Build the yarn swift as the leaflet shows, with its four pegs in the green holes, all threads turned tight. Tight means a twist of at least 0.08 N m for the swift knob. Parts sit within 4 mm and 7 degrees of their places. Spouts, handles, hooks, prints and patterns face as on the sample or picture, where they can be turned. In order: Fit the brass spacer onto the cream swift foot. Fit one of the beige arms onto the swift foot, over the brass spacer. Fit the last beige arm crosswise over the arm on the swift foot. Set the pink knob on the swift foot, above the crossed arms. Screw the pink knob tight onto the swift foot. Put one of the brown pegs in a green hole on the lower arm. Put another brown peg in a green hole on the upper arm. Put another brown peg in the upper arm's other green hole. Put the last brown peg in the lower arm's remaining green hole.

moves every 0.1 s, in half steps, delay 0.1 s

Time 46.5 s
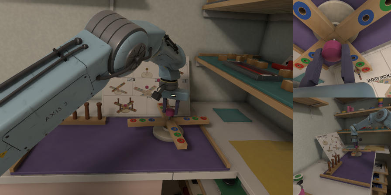C521 R520576412500600499404500529033e484506342

R500510500
R500512500
R500512500
R500512500
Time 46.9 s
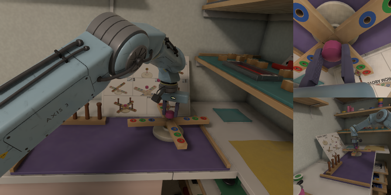C521 R520579412500600499404500530033e484507342

R500510500
R500506502
R500506502
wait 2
R503506505500526500504
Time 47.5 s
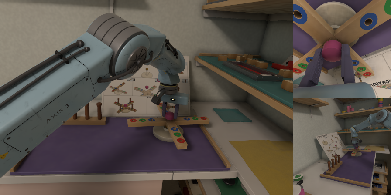C521 R520580412500600499405500530033e484507342

R504506509500556500500
R508506512500582500500
R510506512500600500500e495516517
R514506511500610500500
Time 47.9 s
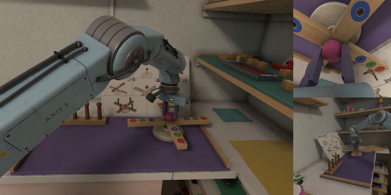C521 R521580414500600499428501569033e482509345

R515506507500614502500
R515504505500612502500
R516504501500612500500
R517504497500612500500
